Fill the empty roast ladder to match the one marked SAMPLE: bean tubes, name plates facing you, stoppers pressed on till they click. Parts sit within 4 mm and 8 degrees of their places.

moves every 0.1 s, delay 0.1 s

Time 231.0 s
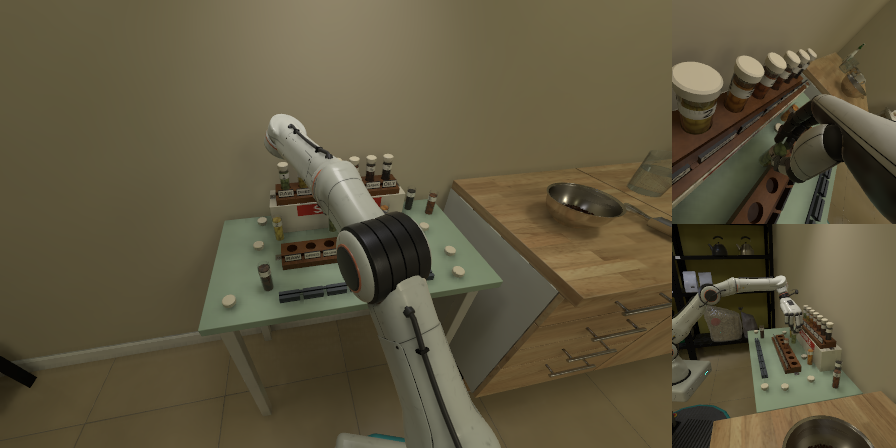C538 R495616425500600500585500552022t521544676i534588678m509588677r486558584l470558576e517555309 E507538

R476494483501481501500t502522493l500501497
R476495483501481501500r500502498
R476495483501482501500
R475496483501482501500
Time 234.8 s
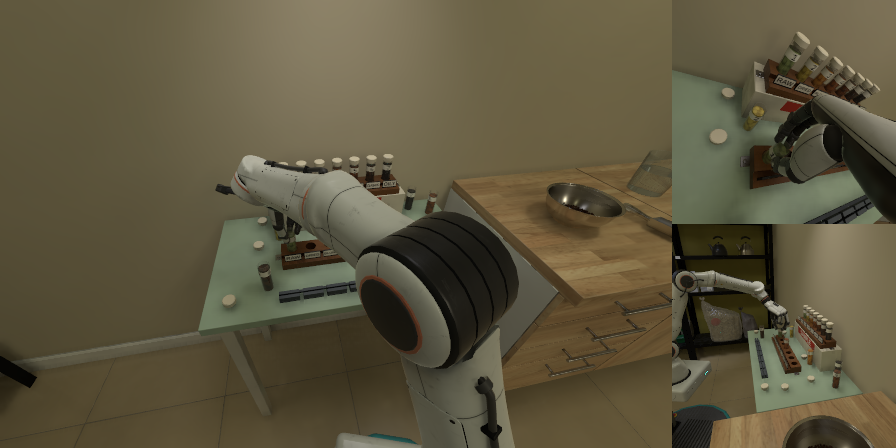C538 R466626405498600502533498594026t521542677i534590678m509589677r485561580l469560572e521542289 E507538

Rt500495500i500506500m500507500r500499502l500499502
Rt500493500i500507500m500507500r500500505l500500504
Rt501495500r500499506l500498505
Ri499502500r500499504l501497508
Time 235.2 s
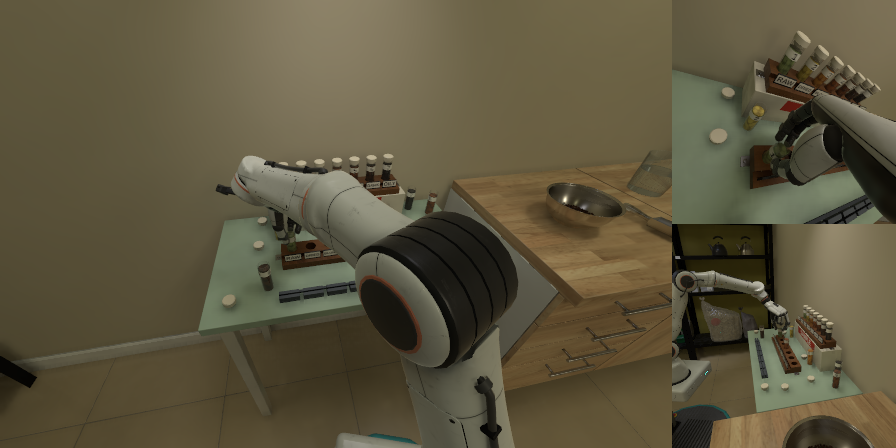C538 R466626405498600502533499594038t521537677i534596678m509596677r486560583l469559575e521542289 E507538

R501496499r500496506
R500486499r500498506l501500504
R500476499500499500500r500498506l501500502
R499476500501494499500r500500503l501500502
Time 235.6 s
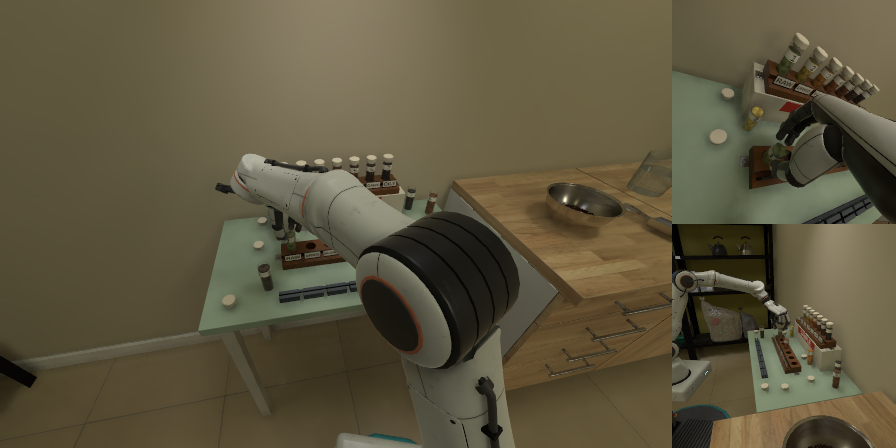C538 R466622405498600503532498595040t522535677i533597678m509597677r486557590l469557582e522541288 E507538

R497483502502489498500r500500503
R495490504502485497500l500499502
R494493505502483497500r500500501
R493495504503482497500
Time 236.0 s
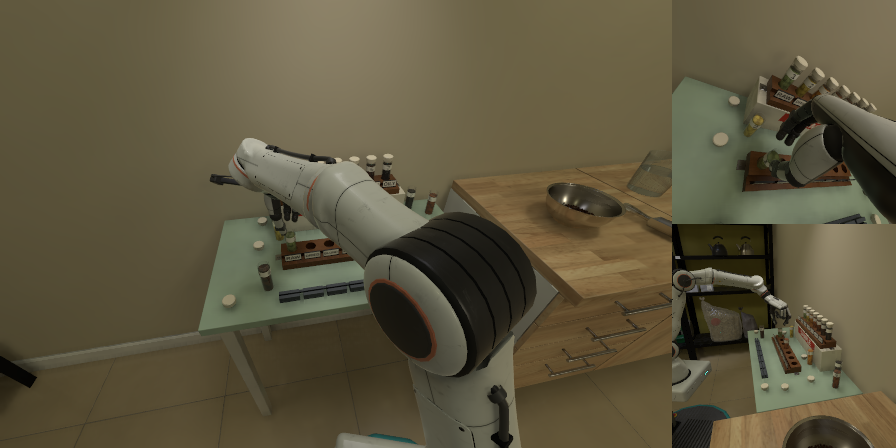C538 R464616407501600505514495599041t522535677i533597678m509597677r486557594l469556584e524540287 E507538

R493497502503482498500l501500500
R493498501503482498500
R493499502503482498500
R493499502503482498500
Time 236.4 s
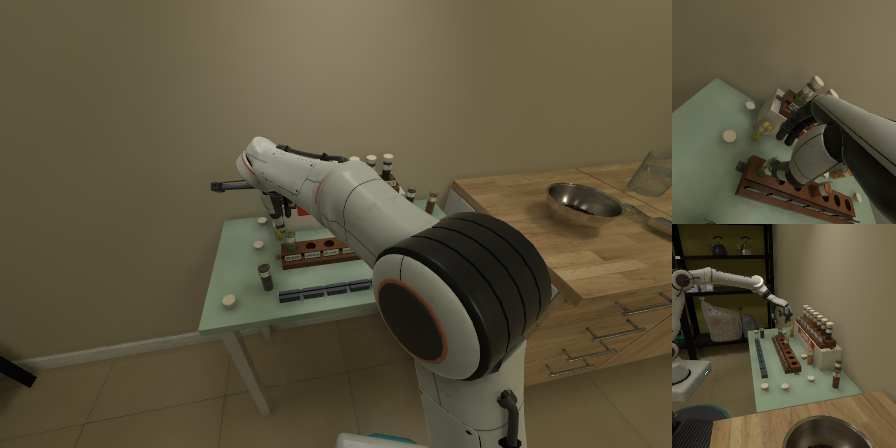C538 R461615409504599509486491599041t522535677i533597678m509597677r486557594l470555585e525540286 E507538

R495500502502482498500
R496499503502482498500
R496499504503482498500
R496500504503482499500
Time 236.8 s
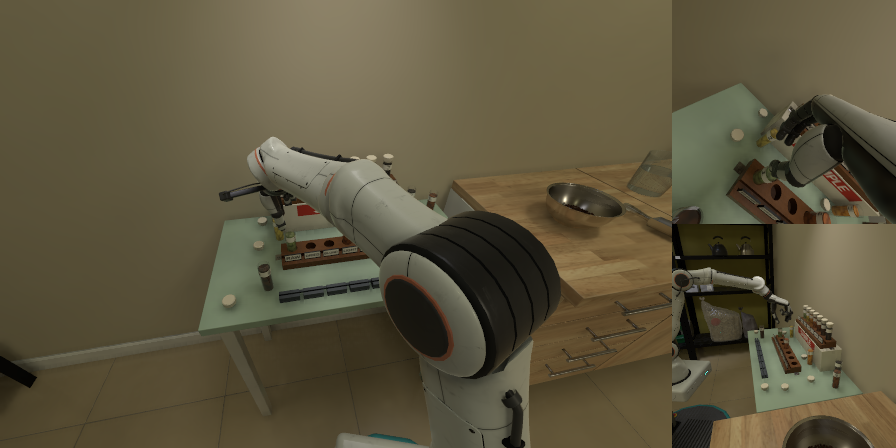C538 R458615410506599514459490591041t522535677i533597678m509597677r486557594l470555585e526540287 E507538

R498500504502482499500
R499500505502482498500
R498500505503482498500
R498501505503482498500
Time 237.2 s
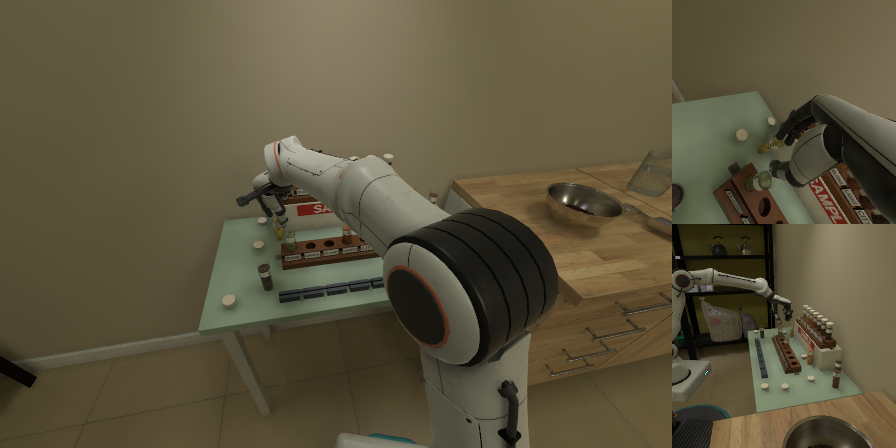C538 R456616413506598519435489575041t522535677i533597678m509597677r486557594l470555585e527541289 E507538

R498500505502482498500
R499500505502482498500
R499500505502482498500
R499500505502482498500
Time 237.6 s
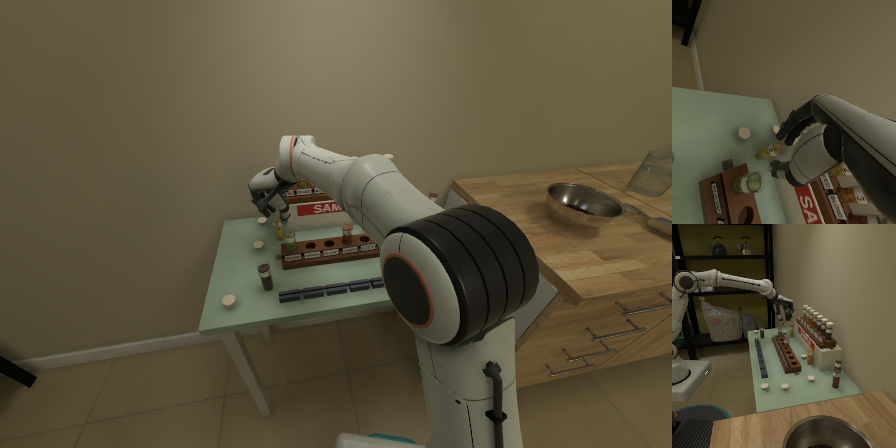C538 R455616416505597525416490554041t522535677i533597678m509597677r486557594l470555585e527543294 E507538

R499501506502482498500
R499501506502482498500
R499501506501483498500
R499501506501483498500
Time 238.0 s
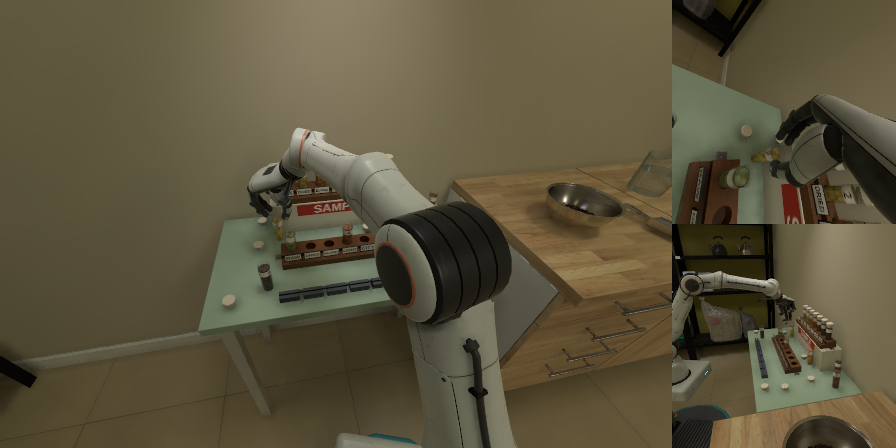C538 R454616419501596529404493528041t522535677i533597678m509597677r486557594l470555585e526547302 E507538

R499501507502482498500
R499502507502482498500
R499503508502482497500
R499504508502482497500
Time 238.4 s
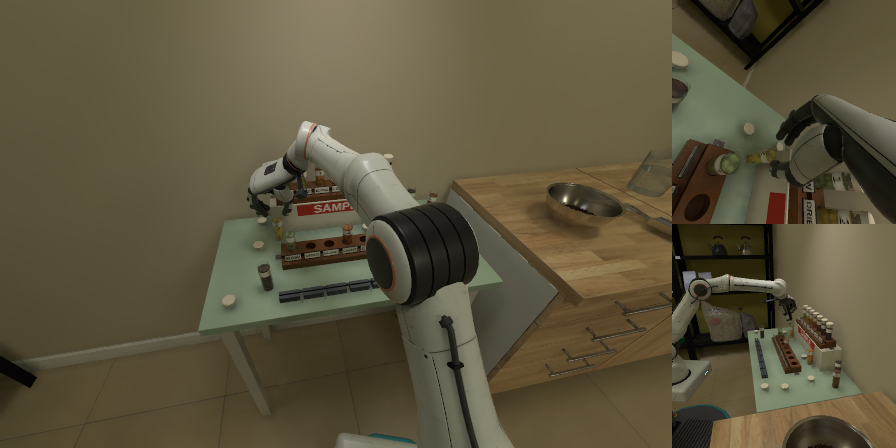C538 R452617422497595533400497500041t522535677i533597678m509597677r486557594l470555585e524554311 E507538

R499505508501484498500
R500504505501491499500
R500501501500497500500
hold
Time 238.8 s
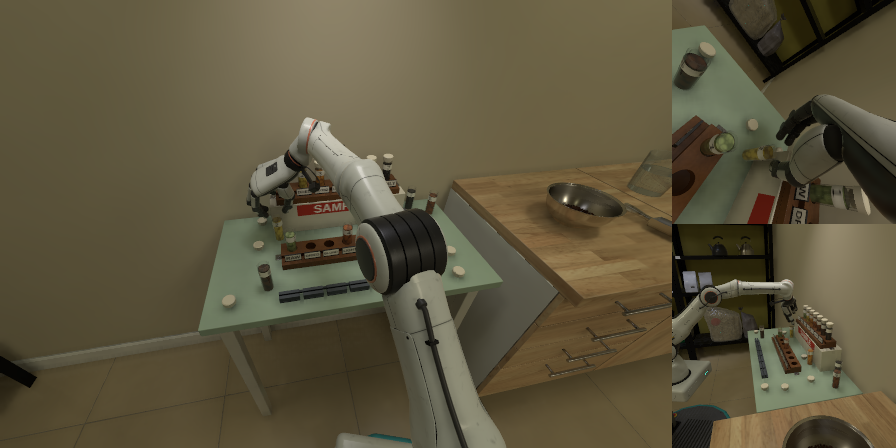C538 R452619425493594534402500481041t522535677i533597678m509597677r486557594l470555585e523561317 E507538

hold
R502511499t500503500i500497500m500498500
R502521500t500505500i500495500m500496500
R501521499i500495500
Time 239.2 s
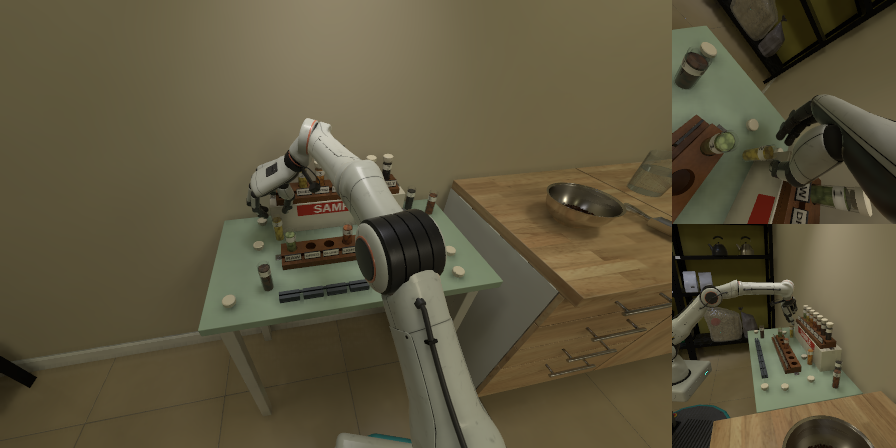C538 R452623425493594533402500481038t522537677i533596678m509596677r486557594l470555585e523561318 E507538

R501512499t500504500i500494500m500496500
R501505498t500504500i500494500m500496500
Ri500494500m500496500
Rt500499500i500499500m500496501
